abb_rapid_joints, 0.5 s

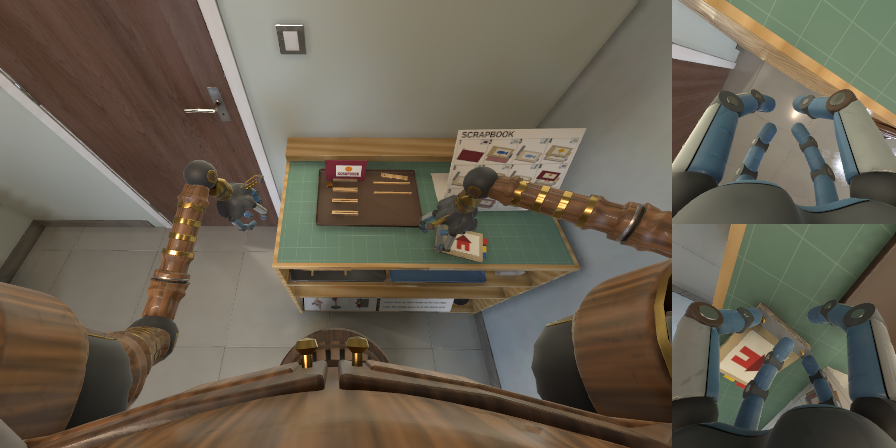R joints 75 76 -118 115 63 -72 66, 516 -388 40, 0 -1 -100, 95 -31 1, 88, tips 0 -53 179, 55 0 179, 0 55 179, 5 0 166. L joints 74 26 -78 107 39 -99 90, 612 280 34, 14 -25 -96, -29 -94 20, 40, tips 0 30 179, 30 0 179, 0 -29 179, -30 0 179. Torso joints 442. Base. Camera 102 -3 849, 50 -1 -87, -3 -100 0
T_ROB_R: MoveAbsJ [75.1,75.9,-118.5,115.2,63.3,-71.8,65.9], vmax, fine, tool0;
T_ROB_R: g_MoveTo 87.9;
T_ROB_R: Set_thumb [0.0,-52.8,179.1];
T_ROB_R: Set_index [54.9,0.5,179.5];
T_ROB_R: Set_middle [-0.1,54.7,179.3];
T_ROB_R: Set_ring [5.0,0.0,166.5];
T_ROB_L: MoveAbsJ [73.6,25.5,-77.9,106.6,39.0,-98.6,89.8], vmax, fine, tool0;
T_ROB_L: g_MoveTo 39.8;
T_ROB_L: Set_thumb [0.0,29.9,179.0];
T_ROB_L: Set_index [29.5,0.0,178.9];
T_ROB_L: Set_middle [0.0,-29.5,178.9];
T_ROB_L: Set_ring [-29.5,0.0,178.7];
Set_torso [441.7];
Set_base [0.0,0.0,0.0];

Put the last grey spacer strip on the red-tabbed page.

T_ROB_R: MoveAbsJ [75.1,75.5,-118.8,114.8,62.9,-71.5,65.8], vmax, fine, tool0;
T_ROB_R: g_MoveTo 73.2;
T_ROB_R: Set_thumb [0.0,-51.6,179.0];
T_ROB_R: Set_index [54.6,0.4,179.4];
T_ROB_R: Set_middle [-0.1,47.6,177.8];
T_ROB_R: Set_ring [4.5,0.0,166.5];
T_ROB_L: g_MoveTo 40.5;
T_ROB_L: Set_index [29.9,0.0,179.1];
T_ROB_L: Set_middle [0.0,-29.9,179.1];
T_ROB_L: Set_ring [-30.1,0.0,179.0];
